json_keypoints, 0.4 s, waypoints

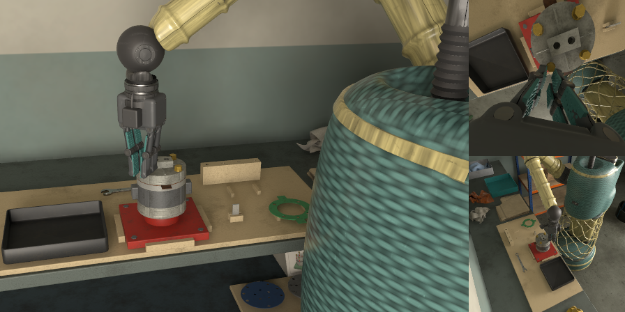R 617 58 184, 1 1 -100, -90 -45 -1, 12. Base. Camera -247 658 642, 66 -65 -38, -69 -72 3
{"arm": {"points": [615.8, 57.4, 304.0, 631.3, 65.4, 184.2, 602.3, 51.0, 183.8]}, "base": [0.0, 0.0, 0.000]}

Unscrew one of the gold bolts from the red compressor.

{"arm": {"points": [604.0, 41.2, 305.8, 606.7, 55.4, 185.8, 601.8, 28.2, 185.7]}, "base": [0.1, 0.0, 0.000]}
